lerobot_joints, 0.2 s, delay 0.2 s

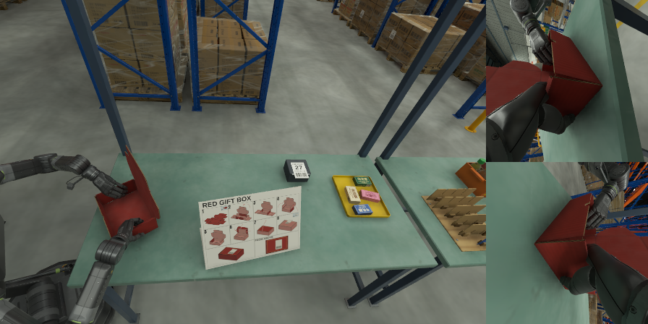R joints 48 51 -29 114 78 -62 -65, 532 -186 28, 63 7 -78, -5 100 5, 3, tips 14 38 124, 20 56 123, 4 56 125, -13 57 121, -27 58 109. L joints 57 38 -45 119 56 -62 -34, 520 63 26, 59 -5 -81, -8 99 -12, 4, tips 17 -37 123, 21 -55 123, 4 -57 124, -12 -59 121, -27 -61 109. Torso joints 174. Base. Camera 539 -802 1014, 45 54 -71, 82 -56 9
{"right_j1.pos": 47.9, "right_j2.pos": 50.9, "right_j3.pos": -29.4, "right_j4.pos": 114.1, "right_j5.pos": 78.4, "right_j6.pos": -62.2, "right_j7.pos": -64.6, "right_grip.pos": 3, "right_thumb_x.pos": 14.4, "right_thumb_y.pos": 37.6, "right_thumb_z.pos": 123.8, "right_index_x.pos": 20.0, "right_index_y.pos": 55.7, "right_index_z.pos": 123.0, "right_middle_x.pos": 4.3, "right_middle_y.pos": 56.1, "right_middle_z.pos": 125.1, "right_ring_x.pos": -12.6, "right_ring_y.pos": 56.7, "right_ring_z.pos": 121.3, "right_little_x.pos": -27.0, "right_little_y.pos": 57.8, "right_little_z.pos": 108.5, "left_j1.pos": 56.9, "left_j2.pos": 38.0, "left_j3.pos": -45.3, "left_j4.pos": 119.0, "left_j5.pos": 55.7, "left_j6.pos": -62.3, "left_j7.pos": -33.7, "left_grip.pos": 4, "left_thumb_x.pos": 17.5, "left_thumb_y.pos": -37.1, "left_thumb_z.pos": 123.2, "left_index_x.pos": 21.0, "left_index_y.pos": -55.1, "left_index_z.pos": 123.0, "left_middle_x.pos": 4.2, "left_middle_y.pos": -57.5, "left_middle_z.pos": 123.6, "left_ring_x.pos": -12.4, "left_ring_y.pos": -59.3, "left_ring_z.pos": 121.2, "left_little_x.pos": -27.1, "left_little_y.pos": -61.2, "left_little_z.pos": 109.2, "t1.pos": 174.2, "forward.pos": 0.0, "left.pos": 0.0, "turn_left.pos": 0.0}

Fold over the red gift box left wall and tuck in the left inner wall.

{"right_j1.pos": 47.5, "right_j2.pos": 50.8, "right_j3.pos": -29.3, "right_j4.pos": 113.7, "right_j5.pos": 79.0, "right_j6.pos": -61.8, "right_j7.pos": -65.4, "right_grip.pos": 0, "right_thumb_x.pos": 18.1, "right_thumb_y.pos": 74.9, "right_thumb_z.pos": 102.8, "right_index_x.pos": 20.6, "right_index_y.pos": 43.0, "right_index_z.pos": 118.1, "right_middle_x.pos": 4.6, "right_middle_y.pos": 44.0, "right_middle_z.pos": 119.0, "right_ring_x.pos": -11.7, "right_ring_y.pos": 49.8, "right_ring_z.pos": 118.4, "right_little_x.pos": -26.5, "right_little_y.pos": 56.3, "right_little_z.pos": 108.0, "left_j1.pos": 51.6, "left_j2.pos": 39.6, "left_j3.pos": -45.8, "left_j4.pos": 120.5, "left_j5.pos": 50.2, "left_j6.pos": -54.5, "left_j7.pos": -37.7, "left_grip.pos": 0, "left_thumb_x.pos": 18.5, "left_thumb_y.pos": -61.4, "left_thumb_z.pos": 112.2, "left_index_x.pos": 19.9, "left_index_y.pos": -49.1, "left_index_z.pos": 120.5, "left_middle_x.pos": 4.2, "left_middle_y.pos": -56.0, "left_middle_z.pos": 122.1, "left_ring_x.pos": -12.0, "left_ring_y.pos": -56.0, "left_ring_z.pos": 119.7, "left_little_x.pos": -26.9, "left_little_y.pos": -58.3, "left_little_z.pos": 109.0, "t1.pos": 172.8, "forward.pos": -0.1, "left.pos": 0.0, "turn_left.pos": 0.0}
